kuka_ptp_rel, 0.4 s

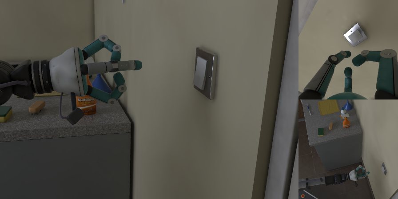R joints 51 82 122 0 7 -109, 614 -685 1260, 63 -77 12, 75 57 -33, 9, tips 0 0 147, 16 9 109, -16 9 108. Torso joints 751. Camera 38 -1040 1414, 83 46 -31, 50 -87 3

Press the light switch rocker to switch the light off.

PTP_REL {A1 0.08, A2 -7.0, A3 -7.1, A4 -0.81, A5 -0.07, A6 0.81}
GRIP(9.5)
